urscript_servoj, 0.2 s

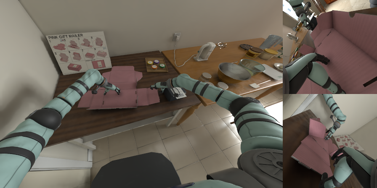R joints 49 59 -52 82 126 -42 -56, 563 -215 47, 21 22 -95, 38 88 28, 29, tips 14 11 91, 13 68 91, 5 37 63. L joints 65 25 -43 53 96 -81 -40, 609 102 24, 11 20 -97, -6 98 19, 81, tips 13 11 103, 18 -89 104, 4 -90 105. Torso joints 214. Base. Head -11 43. Camera 151 -16 580, 60 -14 -79, -19 -98 3
servoj([0.8491, 1.0260, -0.9054, 1.4265, 2.2070, -0.7329, -0.9691]) # right
rq_move(162) # right
set_thumb([0.014, 0.011, 0.091]) # right
set_index([0.013, 0.068, 0.091]) # right
set_middle([0.005, 0.037, 0.063]) # right
servoj([1.1377, 0.4362, -0.7584, 0.9187, 1.6825, -1.4165, -0.6958]) # left
rq_move(0) # left
set_thumb([0.013, 0.011, 0.103]) # left
set_index([0.018, -0.089, 0.104]) # left
set_middle([0.004, -0.090, 0.105]) # left
set_torso([0.214])
set_base([0.000, 0.000, 0.0000])
set_head([-0.1913, 0.7575])

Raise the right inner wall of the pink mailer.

servoj([0.8651, 0.9437, -0.9237, 1.3003, 2.2197, -0.8128, -1.0082]) # right
set_thumb([0.013, 0.010, 0.090]) # right
set_index([0.013, 0.068, 0.092]) # right
set_middle([0.005, 0.037, 0.062]) # right
servoj([1.1544, 0.4037, -0.7850, 0.8545, 1.6600, -1.4249, -0.7004]) # left
set_thumb([0.013, 0.010, 0.103]) # left
set_middle([0.006, -0.103, 0.104]) # left
set_torso([0.213])
set_base([0.000, 0.000, 0.0006])
set_head([-0.1894, 0.7572])
